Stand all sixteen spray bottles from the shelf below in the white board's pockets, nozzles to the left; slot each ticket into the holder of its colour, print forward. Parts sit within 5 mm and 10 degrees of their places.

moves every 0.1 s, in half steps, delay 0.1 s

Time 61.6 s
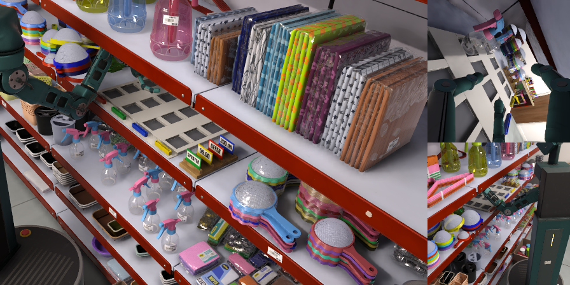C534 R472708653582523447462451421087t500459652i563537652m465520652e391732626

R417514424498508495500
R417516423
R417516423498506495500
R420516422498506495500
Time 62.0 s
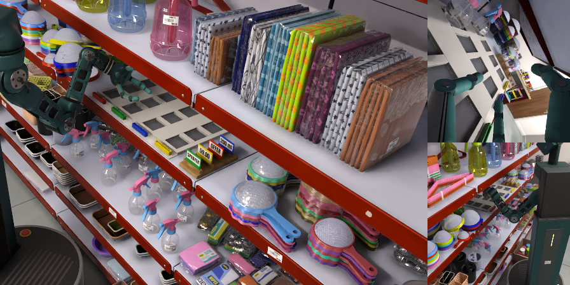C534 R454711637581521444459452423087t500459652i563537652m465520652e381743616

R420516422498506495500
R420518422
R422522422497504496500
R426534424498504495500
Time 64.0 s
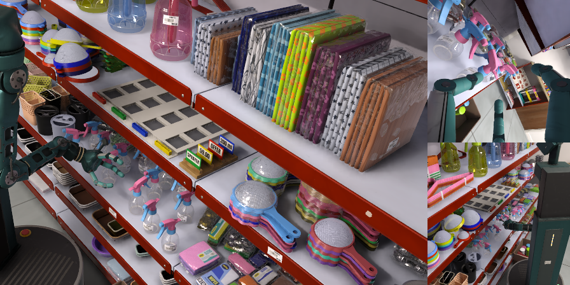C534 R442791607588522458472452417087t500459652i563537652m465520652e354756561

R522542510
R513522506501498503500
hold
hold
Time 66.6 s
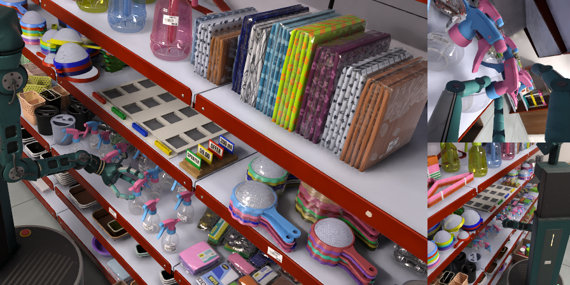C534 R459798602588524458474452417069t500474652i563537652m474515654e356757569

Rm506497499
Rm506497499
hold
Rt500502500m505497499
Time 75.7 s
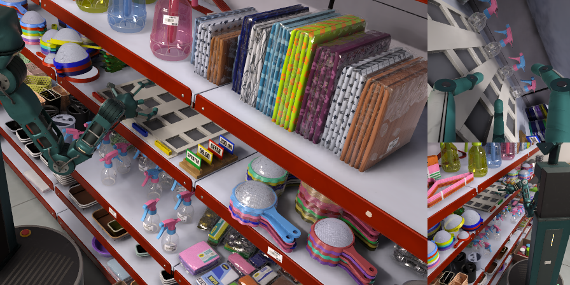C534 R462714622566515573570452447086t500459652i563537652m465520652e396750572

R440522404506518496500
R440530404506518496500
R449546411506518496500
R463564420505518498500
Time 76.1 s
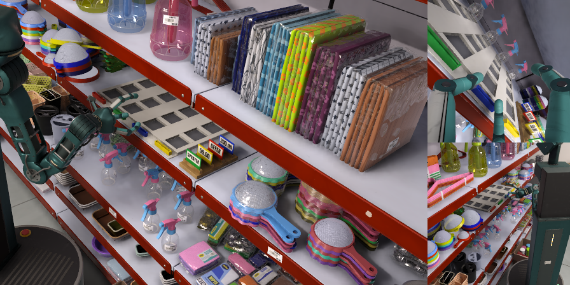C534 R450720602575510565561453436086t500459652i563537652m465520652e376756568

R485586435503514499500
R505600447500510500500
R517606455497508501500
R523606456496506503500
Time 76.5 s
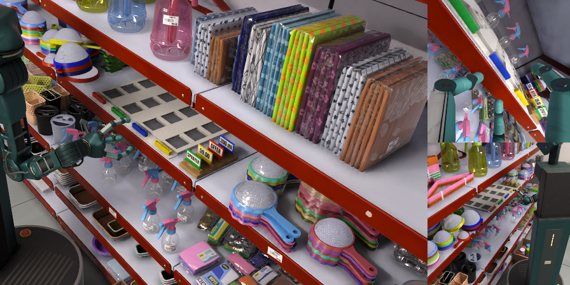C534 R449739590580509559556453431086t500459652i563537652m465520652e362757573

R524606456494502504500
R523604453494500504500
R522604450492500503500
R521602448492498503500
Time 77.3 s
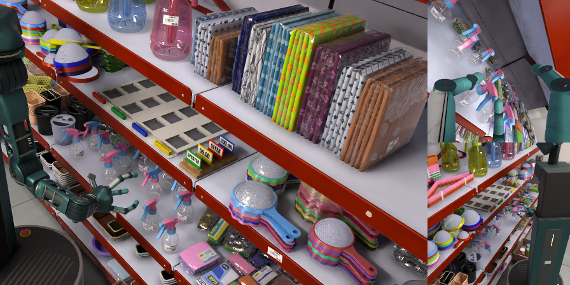C534 R459782569577516562560450438086t500459652i563537652m465520652e374756563

R530580448493480510500
R527564458493482510500
R519546469494486508500
R511530481495490506500
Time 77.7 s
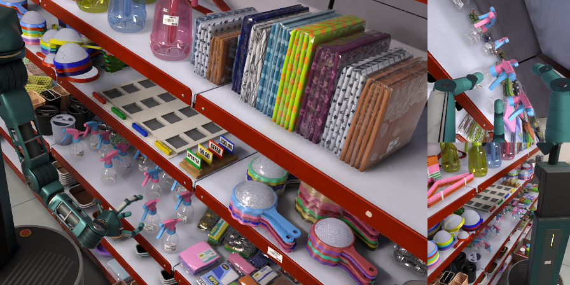C534 R464796560567522570570451448086t500459652i563537652m465520652e391748549

R504514491
hold
hold
hold
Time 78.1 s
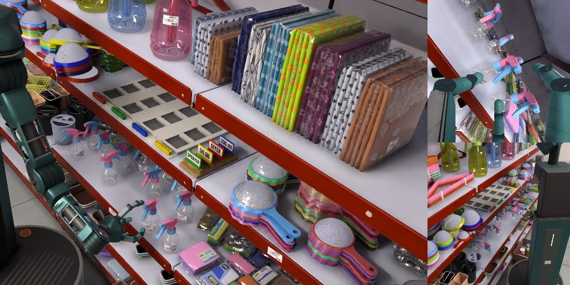C534 R465798559566524571572451451086t500459652i563537652m465520652e393746547

hold
hold
R513500519
R525500541
R536502555
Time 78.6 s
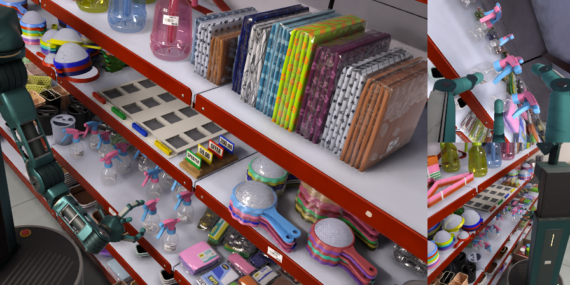C534 R466798561566525571572451451086t500459652i563537652m465520652e394747549

R537500558
R537500553
R530500548503498499500
R523500535
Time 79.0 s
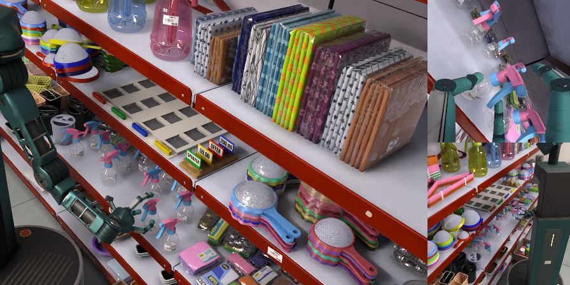C534 R473798573565525571572452451086t500459652i563537652m465520652e398746553

R515500525500500500500
R508500511
R503498504
hold
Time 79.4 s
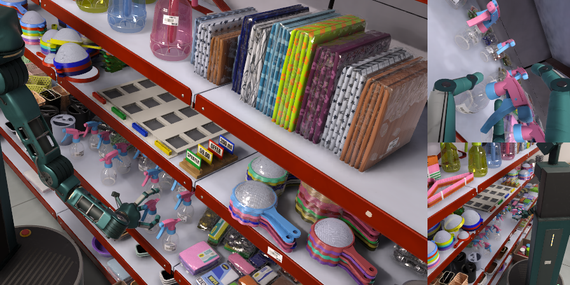C534 R476798577565524572572452451086t500459652i563537652m465520652e399746554

R500500500
Rt500507501m505497501
Rt500506501m503498501
Rt500507501m503498501
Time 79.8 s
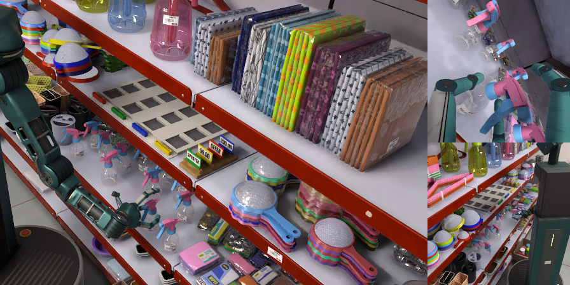C534 R476798577565524572572452451081t500464653i563537652m468519653e399746554

Rt500508500m503498501
Rt500508499m504498501
Rt500507499m504498500
Rm505497500
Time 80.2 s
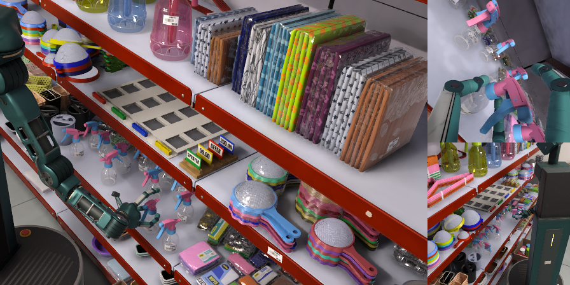C534 R476798577565524572572452451073t500473652i563537652m471517654e399746554

Rm505497500
Rm505497500
Rm506497499
Rm506496499
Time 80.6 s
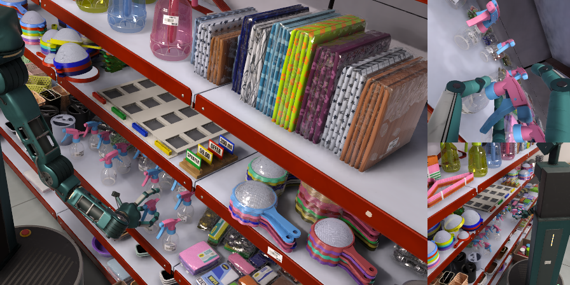C534 R476798577565524572572452451068t500474652i563537652m476514654e399746554

Rm506496498
Rt500502500
Rt500503500
Rt500504500
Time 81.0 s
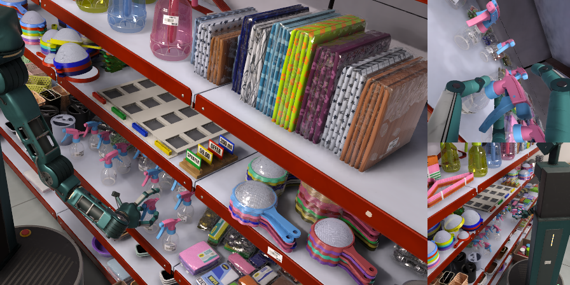C534 R476798577565524572572452451067t500473653i563537652m478513654e399746554

R500492496500506500500t500505499
R499478488500514500500
R495460482500524500500
R492442476500534500500
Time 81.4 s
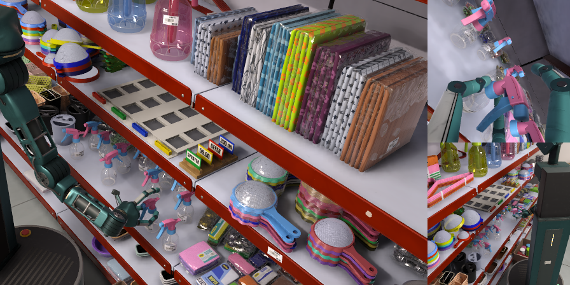C534 R476794575572525565568452444067t500474653i563537652m477513654e392750557

R489432472501538498500
R489428472501540498500
R491428473501540498500
R491426473500542500500
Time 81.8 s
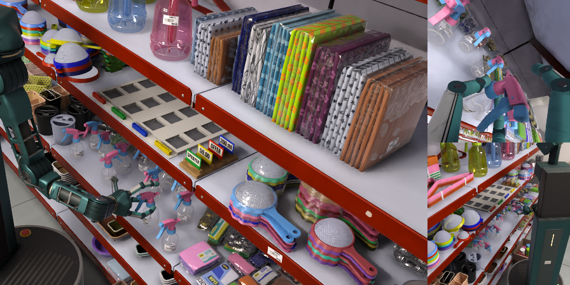C534 R474780569587525543550452428067t500474653i563537652m477513654e376755564

R491426473500542500500
R492422476501540498500
R494420480501540498500
R498416481500540500500
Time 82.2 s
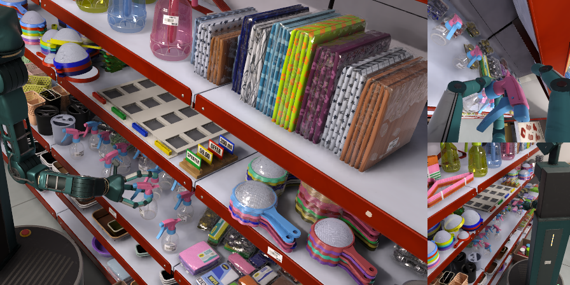C534 R473764563595526516527452416067t500474653i563537652m477513654e367757570

R502412486500540500500
R508408488501542498500
R511406490501542498500
R515402492499540497500
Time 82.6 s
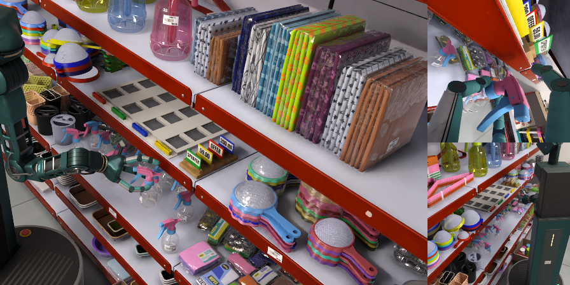C534 R474745559596526487501452412067t500474653i563537652m477513654e367757571

R516400494499540497500
R518402495499540497500
R519400498498540499500
R516398499496540498500
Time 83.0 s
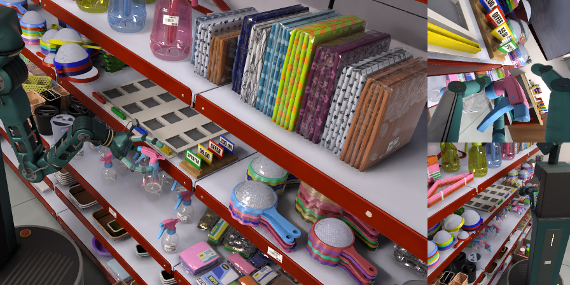C534 R478724558589524461476451416067t500474653i563537652m477513654e382754571

R513396511497540496500
R513398524499540497500
R521410548500538496500
R532428573500536496500
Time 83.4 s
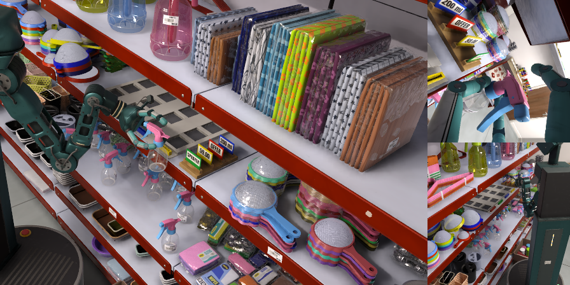C534 R481704562575522437453451427067t500474653i563537652m477513654e406744581

R542456593502534496500
R548478603504532497500
R548498599503528499500
R541506591502524501500
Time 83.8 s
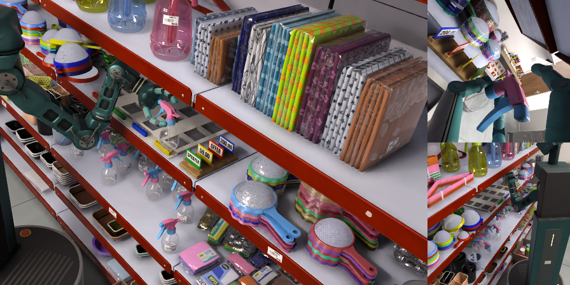C534 R489698582559522422436453439067t500474653i563537652m477513654e414733600

R531512573502518501500
R523516553504514502500
R514514531
R507506512
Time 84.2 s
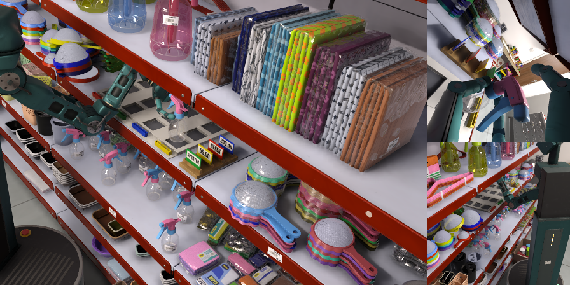C534 R494701594549524416430454445067t500474653i563537652m477513654e416727608

hold
hold
R498500499500500500500
hold
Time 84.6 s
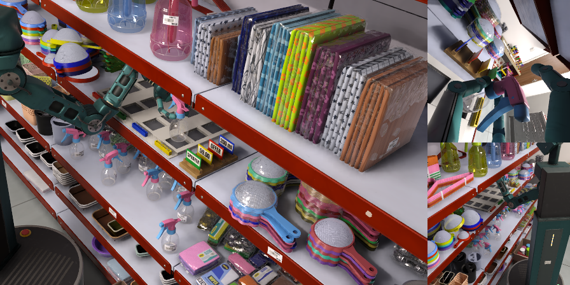C534 R494701594550524417430454445067t500474653i563537652m477513654e416727608

R500502500
R498510499500494500500
R496518498500490500500
R496522498
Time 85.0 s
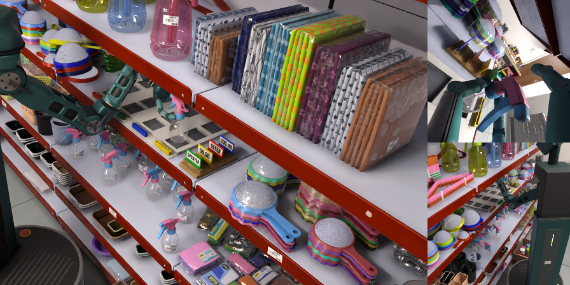C534 R494703594553524418432454443067t500474653i563537652m477513654e414730607

R500520500501496498500
R502518501
R501514498
R501508494
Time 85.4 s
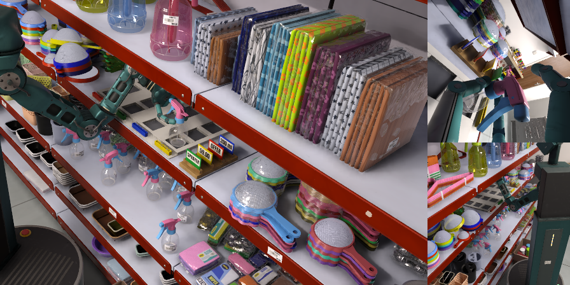C534 R494707594554524419433454441067t500474653i563537652m477513654e412732605

R502504492
hold
hold
Rt500496500m500500499
Rt500495499m496502500
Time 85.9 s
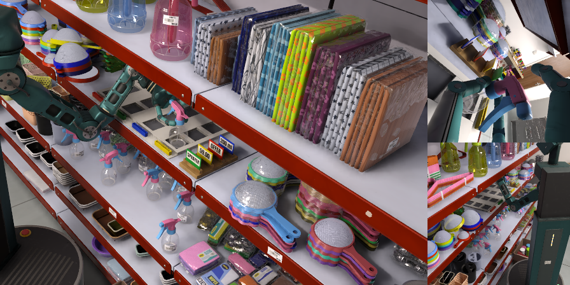C534 R495707593554524419433454441067t500475653i563537652m477513654e412733605

Rt500496498m496502499
Rt500496498m496502499
Rt500492500m496503499
Rt500490501m495503500
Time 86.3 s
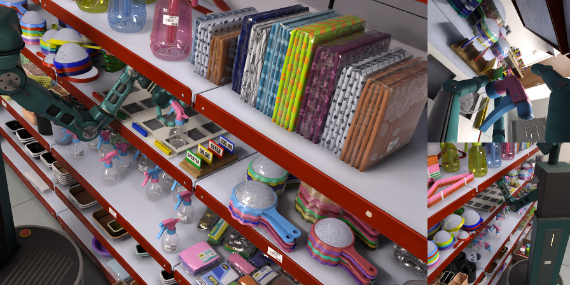C534 R495707593554524419433454441073t500469651i563537652m474515652e412733605

Rt500491501m494503500
Rt500495500m494503500
Rm495503500
hold
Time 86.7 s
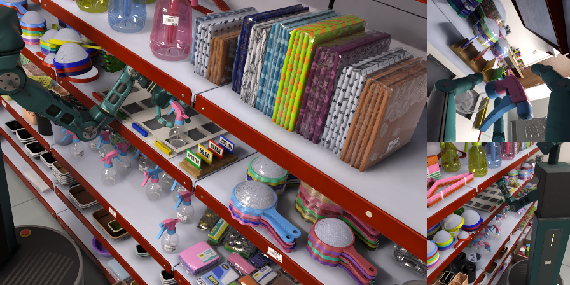C534 R495707593554524419433454441085t500459652i563537652m467519652e412733605

hold
Rt500501500
hold
R496498503
R482498514500492500500
R465500526503484499500
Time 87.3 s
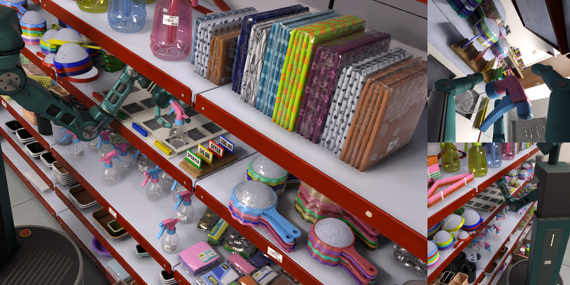C534 R494707593554524420433454441086t500460652i563537652m465520652e411733605

R446516520503476499500
R433532505502472501500
R435540478500470504500
R447538452499470506500
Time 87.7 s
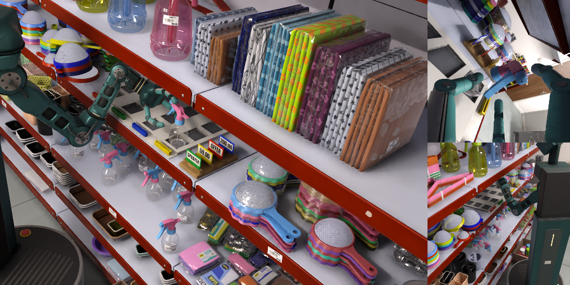C534 R483711597568525431445455429086t500460652i563537652m465520652e400743600

R467526422500472504500
R483512401501474503500
R501504392501476503500
R509508389501476503500
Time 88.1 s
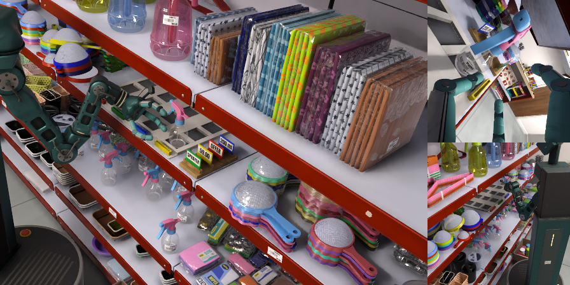C534 R477716580580527447462454420086t500460652i563537652m465520652e394750584

R506520392499476502500
R494538397497474501500
R487560416497470501500
R487578436497468501500
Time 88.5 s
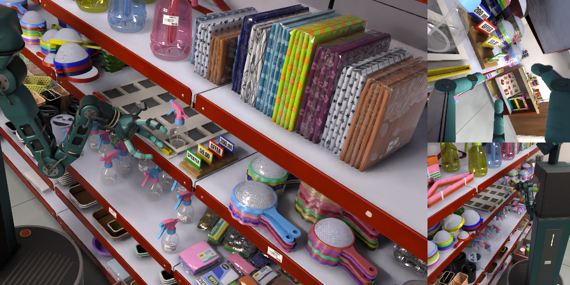C534 R478721559588528462478452415086t500460652i563537652m465520652e386753569

R494596457500470500500
R502606472500470500500
R508612479498470499500
R510610480498468499500
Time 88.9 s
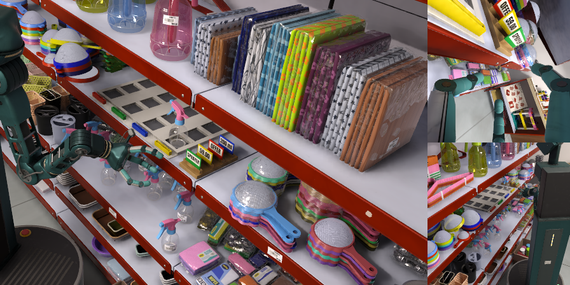C534 R477741551594528482498452412086t500460652i563537652m465520652e373756568

R509610478498468499500
R507610477499468497500
R507610477499468497500
R507612477500468500500
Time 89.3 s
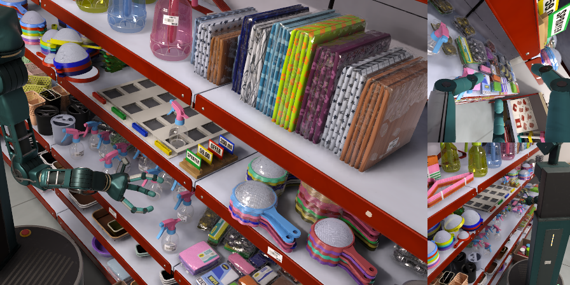C534 R479764547597526504517451414086t500460652i563537652m465520652e373756565

R504612478500468500500
R501610479500468500500
R499596479500472500500
R497580483500476500500
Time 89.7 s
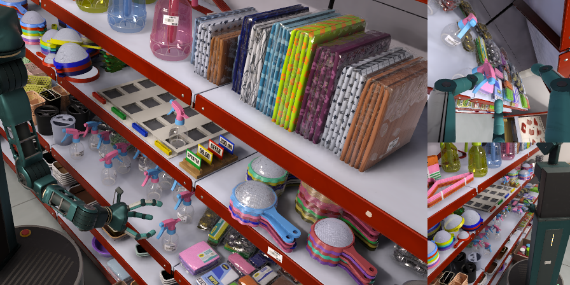C534 R479787543593524526535451420086t500460652i563537652m465520652e383752554

R497558492500484500500
R498540495501490503500
hold
R498506499499498502500
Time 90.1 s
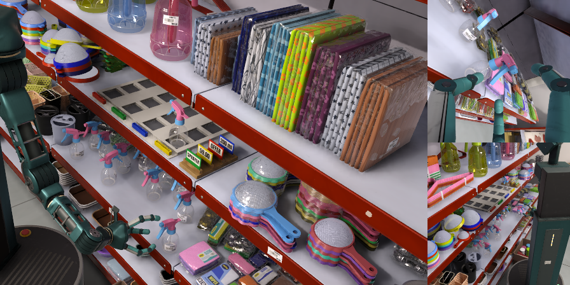C534 R479798541590524536543452424086t500460652i563537652m465520652e390748547

R499502502
hold
hold
R517500515
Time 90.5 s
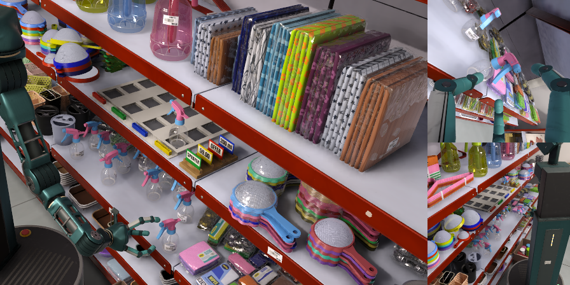C534 R479798541590524536544451424086t500460652i563537652m465520652e390748547

R535500528500498500500
R548500539
R553500541
R550502540
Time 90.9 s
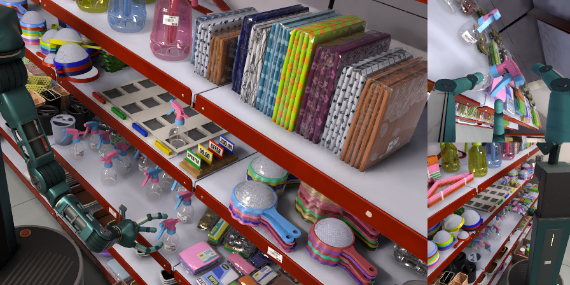C534 R488798548590524537544451425086t500460652i563537652m465520652e396745548

R544498532
R532500526
R523500518
R511500510
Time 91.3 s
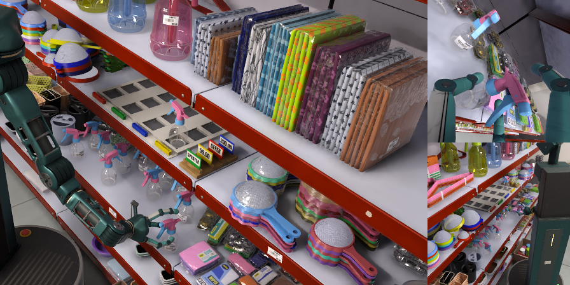C534 R495798554590524537544451425086t500460652i563537652m465520652e402743549

R505498503
hold
hold
Rt500507500m505497500
Rt500506501m503498501
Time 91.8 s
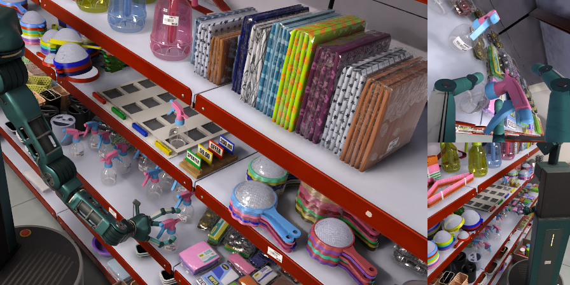C534 R496798554590524537544451425086t500460652i563537652m465520652e403742549

Rt500506501m503498501
Rt500507500m503498501
Rt500508500m504498501
Rt500507500m504498501
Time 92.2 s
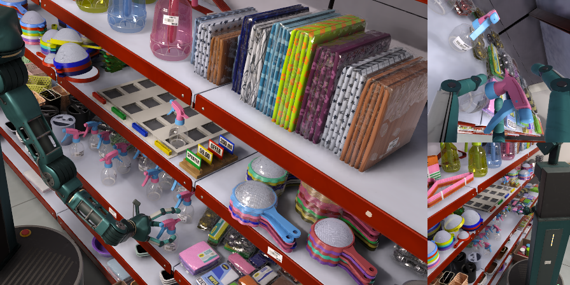C534 R496798554590524537544451425077t500469653i563537652m469518654e403742549

Rt500504500m505497500
Rm506497500
Rm506497499
Rm506497499
